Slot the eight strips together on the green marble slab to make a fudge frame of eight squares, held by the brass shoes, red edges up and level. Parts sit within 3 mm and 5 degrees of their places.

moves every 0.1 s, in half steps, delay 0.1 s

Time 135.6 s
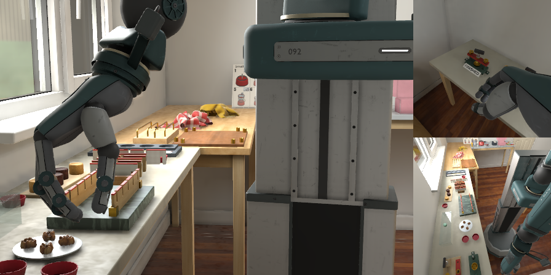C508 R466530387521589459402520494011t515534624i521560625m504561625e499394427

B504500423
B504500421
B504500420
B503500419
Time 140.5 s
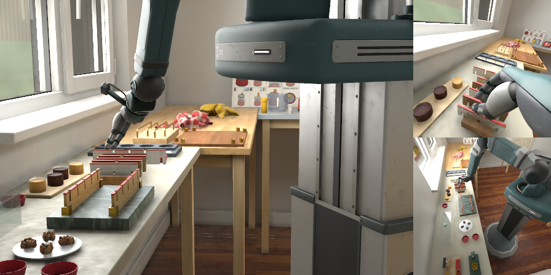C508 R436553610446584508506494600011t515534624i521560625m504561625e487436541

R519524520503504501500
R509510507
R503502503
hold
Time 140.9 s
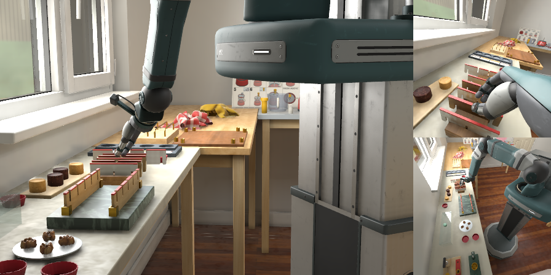C508 R440559616446584511510493599011t515534624i521560625m504561625e489442543

hold
hold
R504514500
R509528501500502500500
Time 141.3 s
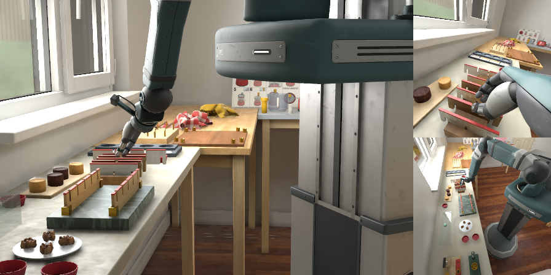C508 R440559616446584511510493599011t515534624i521560625m504561625e489442543

R507532501
R504526500t500504500i501496500m500495500
R502516499
R500506500i500495500m500495500
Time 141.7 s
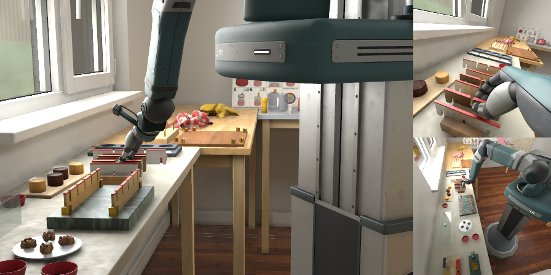C508 R442566616446584512511493599008t515535624i521558625m504558625e490448544

R501504502t500503500i500495500m500495500
Rt500499500i500495500m500500499
Rt500502499i500498499m500499499
Rt501509497i499496498m500498499
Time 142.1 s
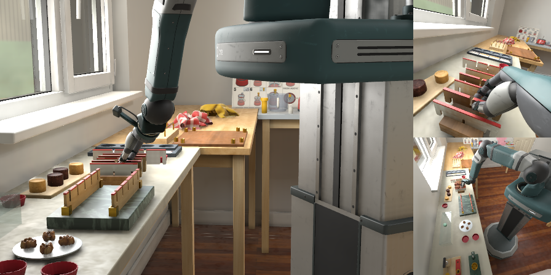C508 R442566617446584512511493599004t515536624i522554626m504555625e490449544

Rt501515494i499493496m500495498
Rt501515495i499492496
R500496500i499491496
R500476500m501495498
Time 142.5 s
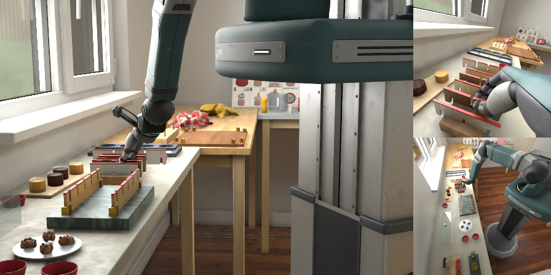C508 R442566617446584512511493599001t515538623i521554625m504555625e490449544

R500450500
R504426494
R511412485
R526420463
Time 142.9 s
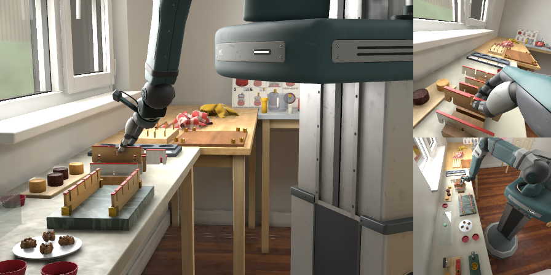C508 R443554616446584512511493599001t515538624i520554625m504555625e490440543

R540440440497502499500
R550468424
R557490415500502500500
R557500410500502500500
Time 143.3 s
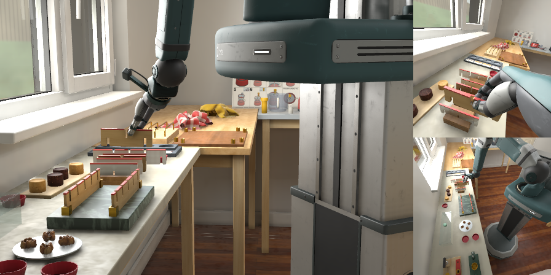C508 R452543602447584512512493599001t515539624i520554625m504555625e494422539

R556500411
R549500421497502499500
R540502435
R525502461
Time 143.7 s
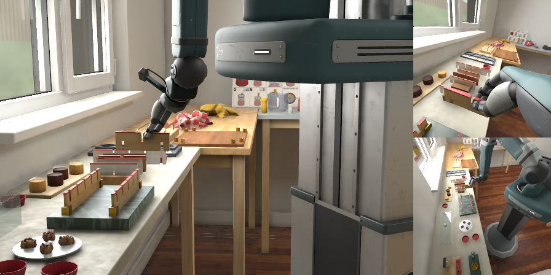C508 R464543585447584513514493599001t515539624i520554625m504555625e497416537

R510502483500500500500
hold
R499500498
Rm500494497
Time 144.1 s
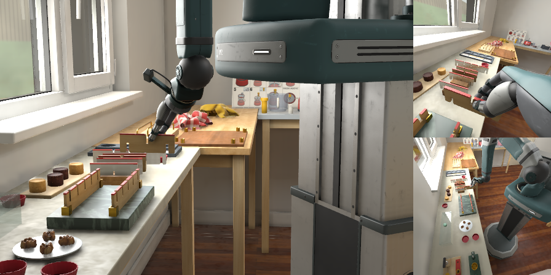C508 R467543581448584513514493599001t515539624i520554625m504555625e497415537

hold
hold
B501500500
B510500501
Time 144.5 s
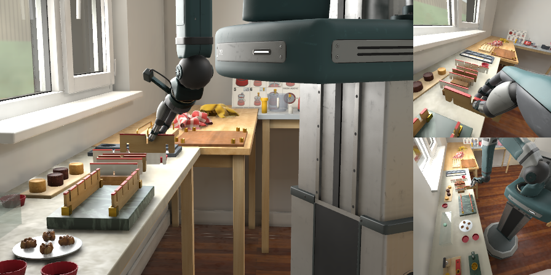C508 R467543581448584513514493599001t515538624i520554625m504554625e497415537

B524500504
B536500506
B538500506
B530500505
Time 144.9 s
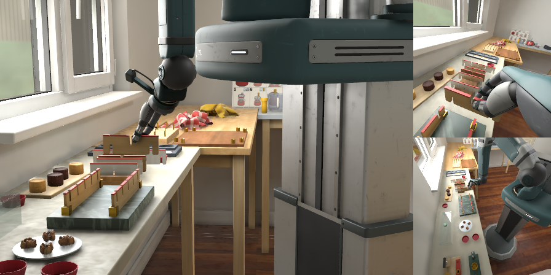C508 R455543575447584513513493599001t515538624i520554625m504554625e488415532

B514500503
hold
hold
hold
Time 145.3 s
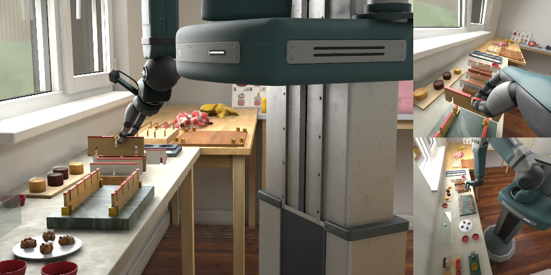C508 R449543573447584512512493599001t515538624i520554625m504554625e481415529

hold
hold
hold
hold
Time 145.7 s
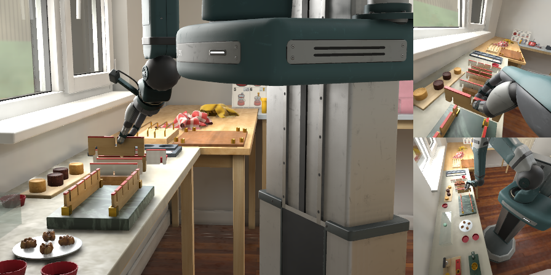C508 R449543573447584512512493599001t515538624i520554625m504554625e481415529

hold
Ri500492497
R498516501
R496546500502498499500
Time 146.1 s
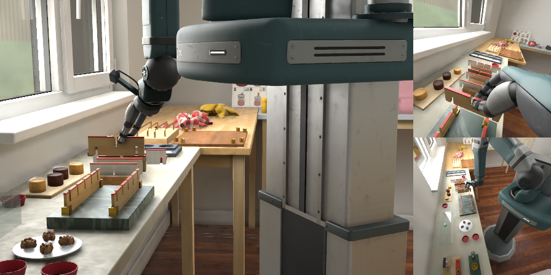C508 R449543573447584512512493599001t515538624i521555625m504554625e481415529

R496562500501496497500
R498556501
R500538500
R502518499
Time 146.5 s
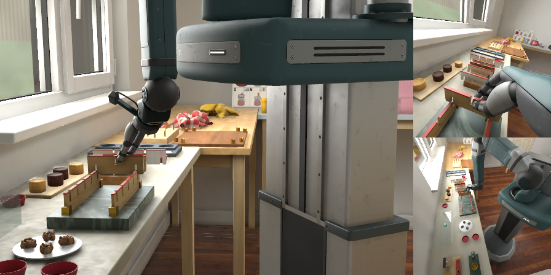C508 R448555573448585512511493599001t515539624i521555625m504554625e478425533

hold
R500502500
hold
hold
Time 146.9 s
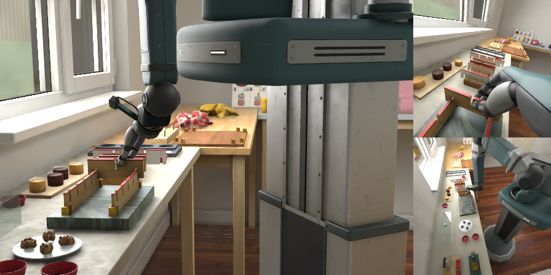C508 R448557573448585512511493599001t515539624i521555625m504554625e478428534

hold
hold
hold
hold
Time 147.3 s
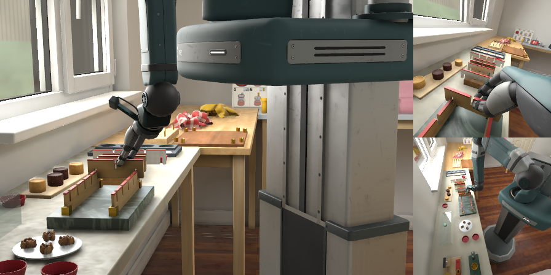C508 R448557573448585512511493599001t515539624i521555625m504554625e478428534

R502500499503500501500
R502502499
R502508499
R500510500
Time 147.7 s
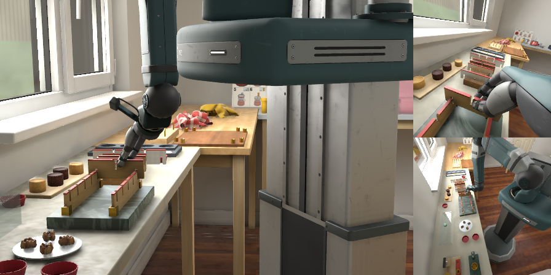C508 R449557573448584513511492599001t515539624i521555625m504554625e478429534

R500510500
R500510500
R500510500t500512495m500493496
R500510500
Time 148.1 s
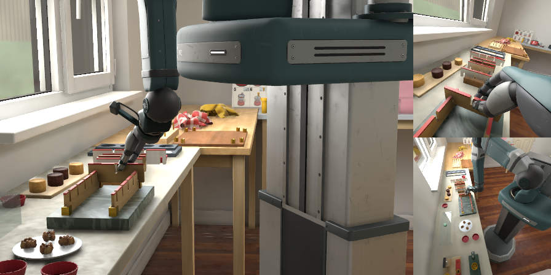C508 R449560573448584513511492599001t515539624i521555625m504554625e477431535

R500508500
R500510500
R500510500
R502510499
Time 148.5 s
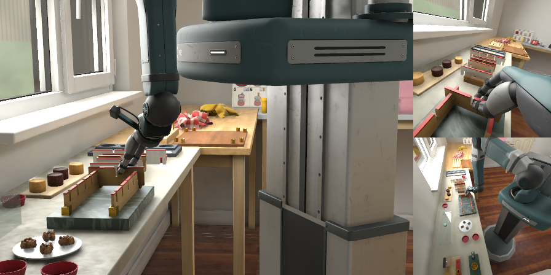C508 R449562573448584513511492599001t515538623i521554625m503554624e477433535

R502510499
R500508500
R500504500
hold
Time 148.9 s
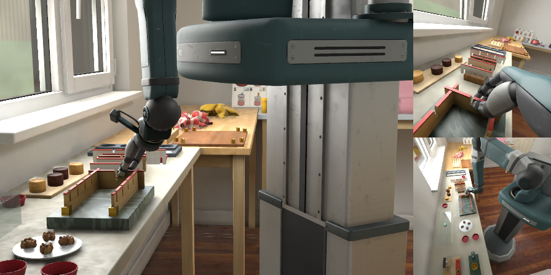C508 R449564573448584513511492599001t515538623i521554625m503554624e477435536

hold
Rt500508498i500495499m501497499
R500498500t500501500i500499500m500499500
Rt500498500i500502500m500502500
R500494500t500498500i500503500m499503500
R501478502
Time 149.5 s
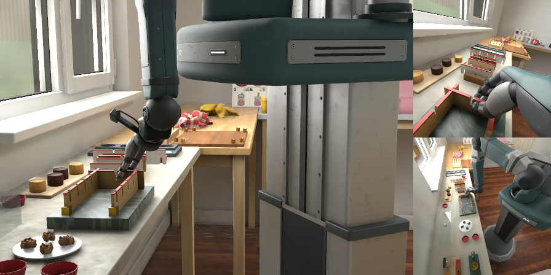C508 R449563573448584513511492599004t515536624i521556625m503555625e477435536

R499460507i500501500m500501500
R492446527500502500500i500502500m501502500
R484442550499504503500t500499500i500502500m501503500
R479460574499506503500t500498500i500502500
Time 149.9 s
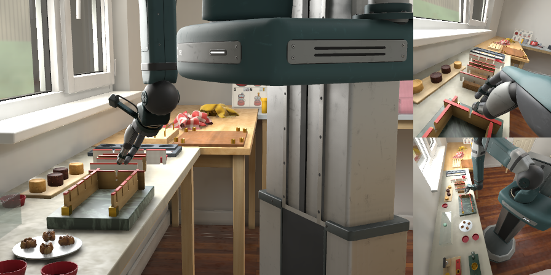C508 R447554577448584513512492599007t515536624i521558625m504558625e478428534

R476482591499506503500
R477494599501506502500t500499501i500501500
R480498600501506502500
R481500599501506502500
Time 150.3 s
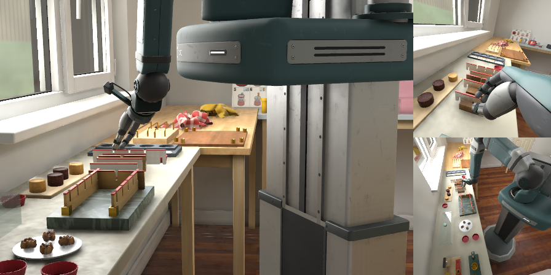C508 R442550597447583515516493598011t515534624i521560625m504560625e480426534

R484500600501506502500
R487500601502508504500
R490500598502508504500
R493500590501506502500
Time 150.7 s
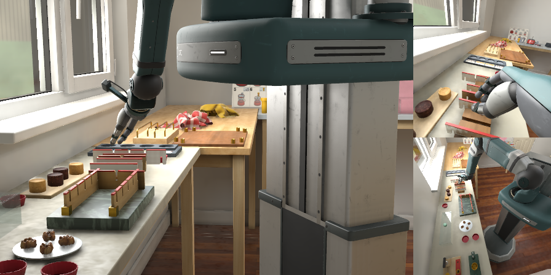C508 R437550619445582517521493598011t515534625i521560625m504560625e481435538

R496500578501506502500
R500500546
hold
hold
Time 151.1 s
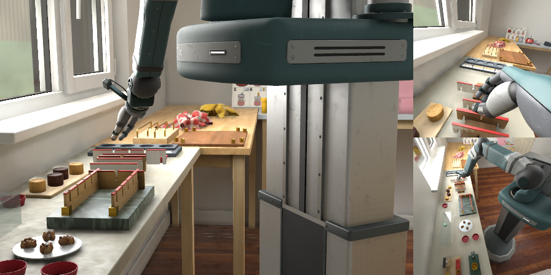C508 R436550632445581519524494597011t515534625i521560625m504560625e482444540

hold
B499500501
B491500506
B476500515
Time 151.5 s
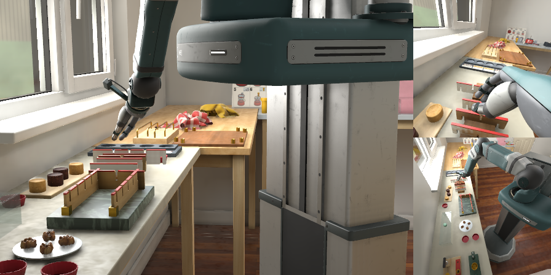C508 R436550632445581519524493597011t515534625i521560625m504560625e483444541

B461499524
R505500502 B451499530
B448499531
B452499529
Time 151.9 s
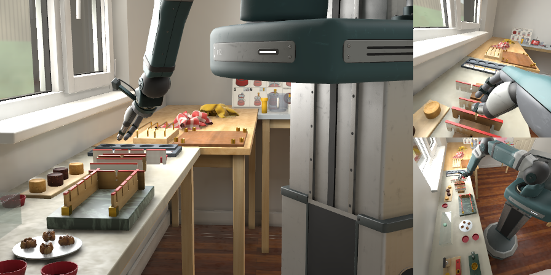C508 R440550633444581515517493598011t515534625i521560625m504560625e491444544

B461499525
B476499516
R499500498 B491500505
hold
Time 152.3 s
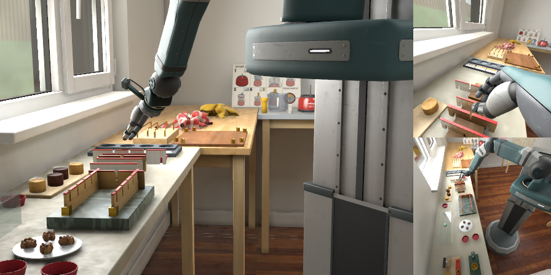C508 R443550633442581511510494599011t515534625i521560625m504560625e501444549

R497500499
hold
hold
hold
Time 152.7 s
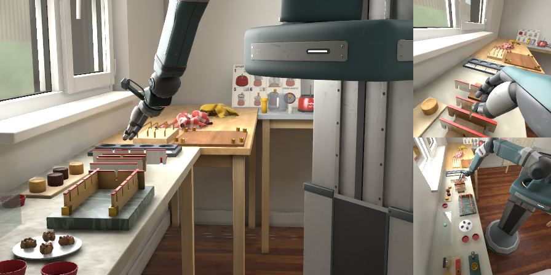C508 R443550634443581511510493599011t515534625i521560625m504560625e502444549

hold
R500520500
R501538502501500502500
R498540501
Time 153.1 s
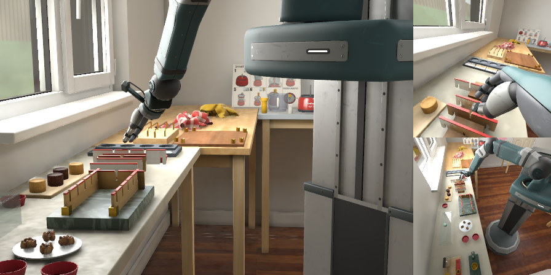C508 R443553633443581511510493599011t515534625i521560625m504560625e501446549

R498532501
R500518500
R500508500
hold
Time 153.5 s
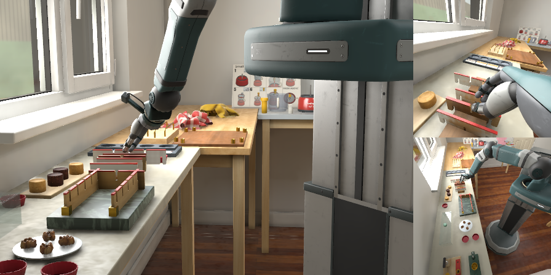C508 R443559634442581512511493599011t515534625i521560625m504560625e501453550

R500502500
hold
hold
R502514499
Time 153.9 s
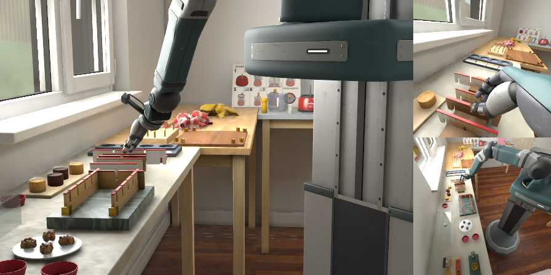C508 R443559634442581512511493599011t515534625i521560625m504560625e501453550

R503528497498502501500
R501530497
R500524500t500506500i500495500m500496501
R500516500
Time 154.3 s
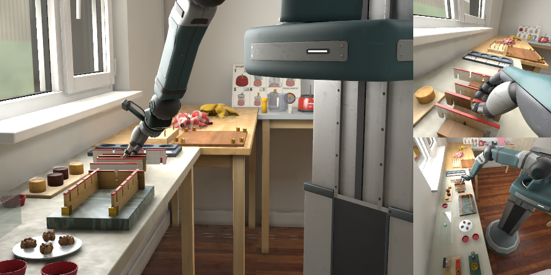C508 R443565633442581511511494599011t515534625i521560625m504560625e501457550

R501506502t500506500i500495500m500495500
R501502502t500503500i500496500m500494500
R501502502t500505498i499497499m500498499
Rt501511496i499494497m501497498
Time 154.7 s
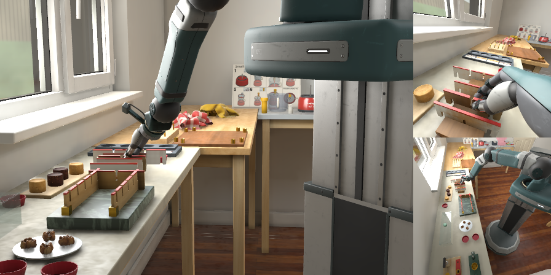C508 R443566634442581512511494599003t515537625i522555626m504555626e501460550

Rt502518493i499491496m501496497
hold
Ri499490496m500494497
R500496500i499489496
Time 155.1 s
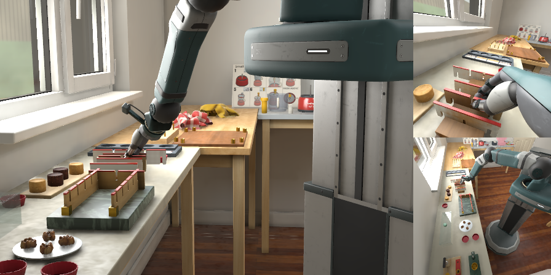C508 R443566634442581511511494599001t515540624i521556625m505556626e501460550

R500478500
R500454500
R505430496
R511414489
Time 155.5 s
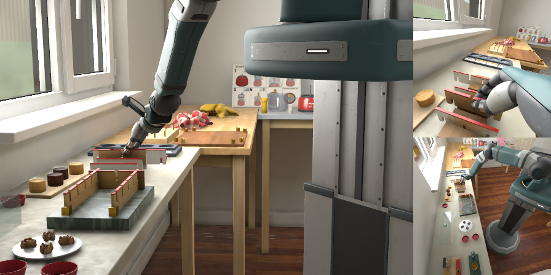C508 R443559634442581512511494599001t515540624i521555625m504555625e501455550

R528420473500502500500
R548438454
R561462439500504500500
R568484430500504500500
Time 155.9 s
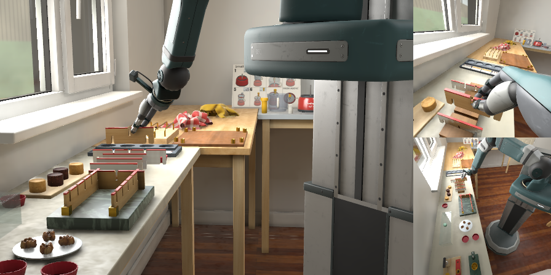C508 R451544627442581513513493599001t515540624i521555625m504555625e504435548

R568498425499504498500
R568502425499504498500
R569502423500506500500
R568500421500506500500
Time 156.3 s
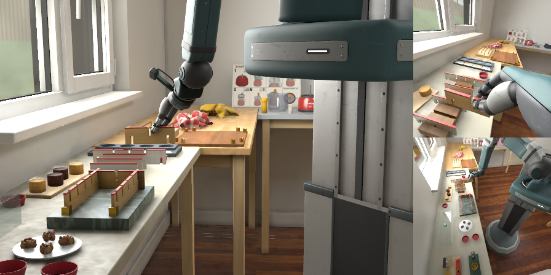C508 R467543611443581515517493598001t515540624i521555625m504555625e508423546

R566500420499504498500
R564502421499504498500
R561502420500506500500
R561502420498506501500
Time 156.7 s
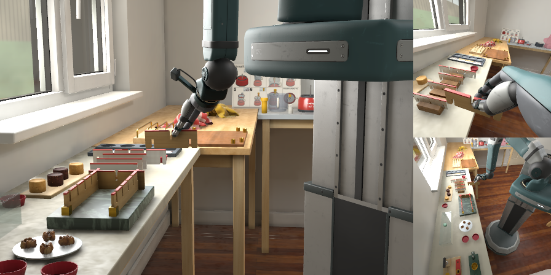C508 R482543593444581518521493598001t515540624i521555625m504555625e513417545

R561500418497506499500
R559500418499506498500
R549502427
R538502440500504500500
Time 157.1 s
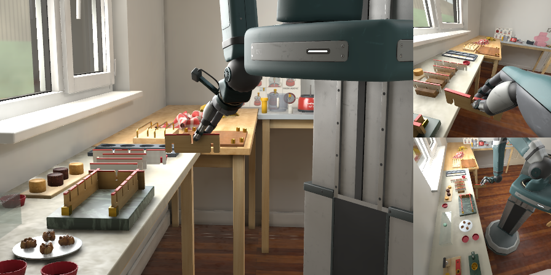C508 R496543576445581520525493597001t515540624i521555625m504555625e516416546

R524500464t500516494m500495498
R511500485
hold
hold
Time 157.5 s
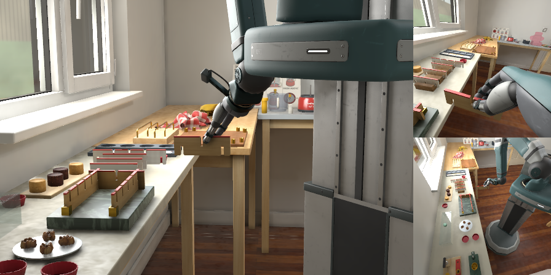C508 R500543569446581521527493596001t515540624i521555625m504556625e518418547

R500500500
hold
hold
B507500502
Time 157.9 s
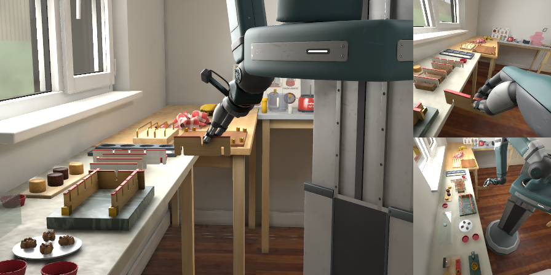C508 R500543569446581521527493596001t514540624i521555625m504556625e518418547

R500500500500500500500 B520500507
B533500512
B544501516
B553501520
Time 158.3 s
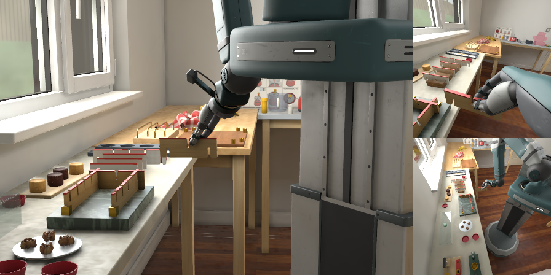C508 R489543562445581520524493597001t514540624i521555625m504556625e510418542

B559501521
R499500498 B561501521
B559501521
B555501520
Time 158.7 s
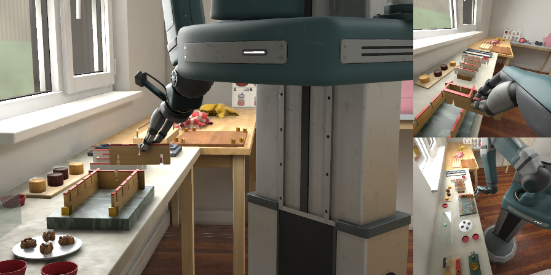C508 R463543542444581516518493598001t514540624i521555625m504556625e485418525

B547501518
B537501514
B525500508
B511500502
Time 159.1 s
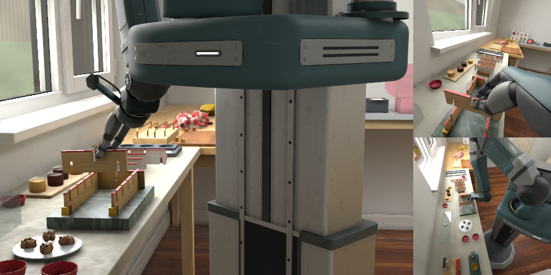C508 R444543527443581513513493599001t514540624i521555625m504556625e466418509

hold
hold
hold
hold
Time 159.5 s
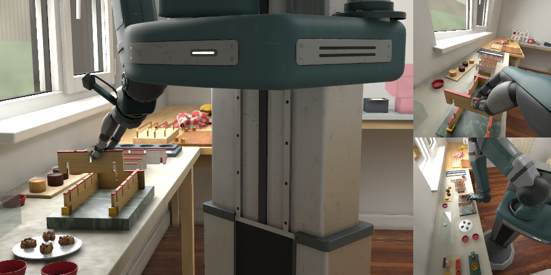C508 R443543526443581513513493599001t514540624i521555625m504556625e463418507

hold
hold
R506530493499502503500
R507560486501504506500
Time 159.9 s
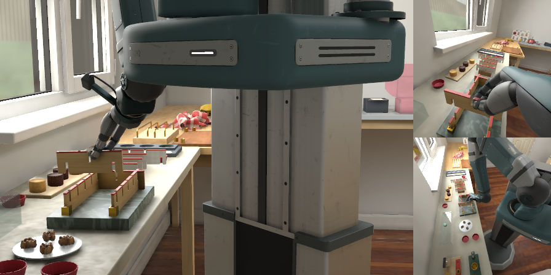C508 R443543526443581513513493599001t514540624i521555625m504556625e463418507

R505562491500504504500
R503548497
R502528499
R502512499
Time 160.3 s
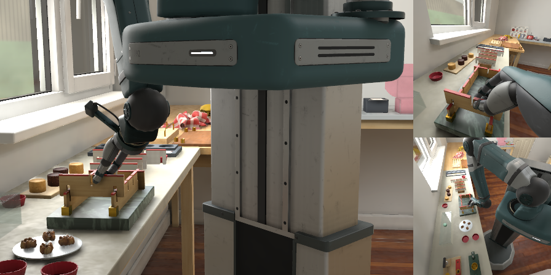C508 R444556524441580514515494599001t514540624i521555625m504556625e460433512

hold
R500500500
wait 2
R500500500
R498502501
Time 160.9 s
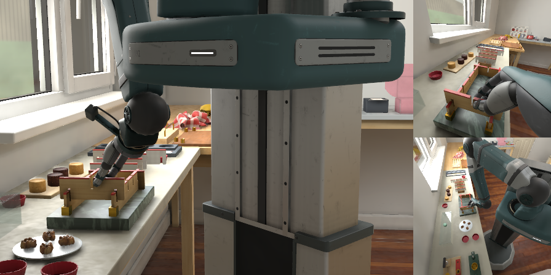C508 R444556524441580514515494599001t514540624i521555625m504556625e460434513

R497506499
R499508498
R500510500
R500510500
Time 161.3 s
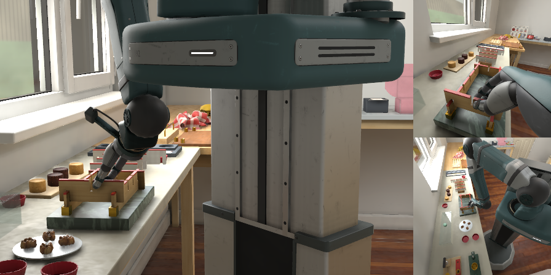C508 R444558524441580514515494599001t514540624i521555625m504556625e460436513

R500510500
R500510500
R500510500
R500510500
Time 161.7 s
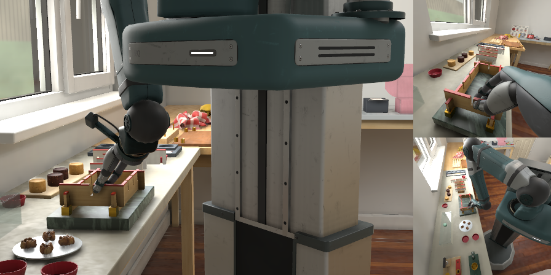C508 R444560524441580514515494599001t514540624i521555625m504556625e460438514

R500510500
R500510500
R499510498
R499510498
